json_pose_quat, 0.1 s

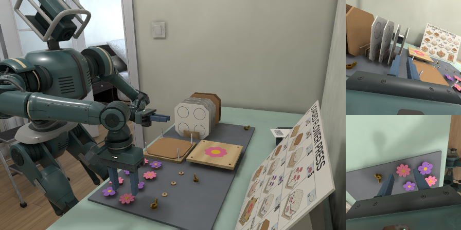R 574 -332 815, 0 2 -100, -100 0 0, 52. L 474 121 843, 100 1 -1, 1 -100 10, 19. Base. Camera 959 -818 1232, -41 85 -33, 91 42 -4
{"right": {"position": [0.574, -0.332, 0.815], "rotation": [0.006, -0.707, 0.708, 0.004], "gripper": 0.052}, "left": {"position": [0.474, 0.121, 0.843], "rotation": [0.030, 0.709, 0.038, 0.703], "gripper": 0.019}, "base": [0.000, 0.000, 0.000]}

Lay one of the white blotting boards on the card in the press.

{"left": {"position": [0.478, 0.127, 0.843], "rotation": [0.006, 0.702, 0.001, 0.712]}}
